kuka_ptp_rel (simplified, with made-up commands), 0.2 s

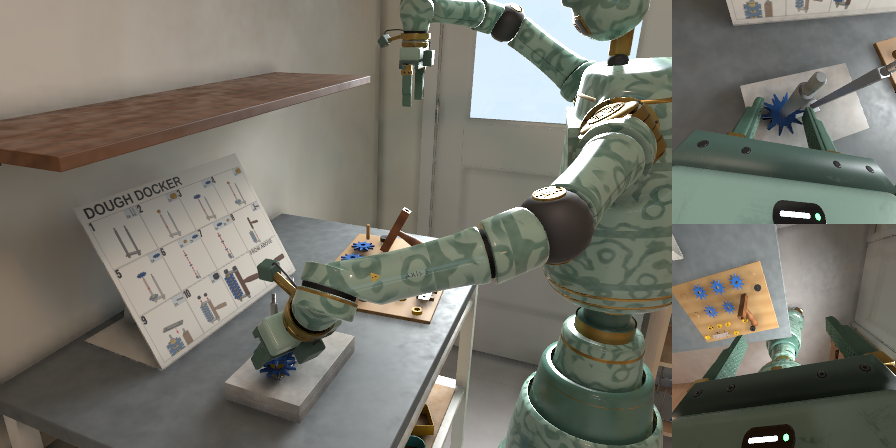R joints 134 23 -107 81 -95 116 -165, 495 -120 361, 0 0 -100, 0 -100 0, 110. L joints 61 75 -67 56 145 -64 128, 520 597 73, 55 -32 -77, -51 -86 0, 55. Torso joints 340. Base. Camera 179 1216 552, 34 -87 -36, -93 -36 -1

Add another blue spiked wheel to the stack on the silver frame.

R: PTP_REL {A1 -0.02, A2 -0.03, A3 -0.01, A4 -0.06, A5 0.00, A6 0.00, A7 -0.04}
L: PTP_REL {A1 0.16, A2 -0.23, A3 -0.13, A4 -0.12, A5 -0.54, A6 0.01, A7 0.26}
L: GRIP(64.7)
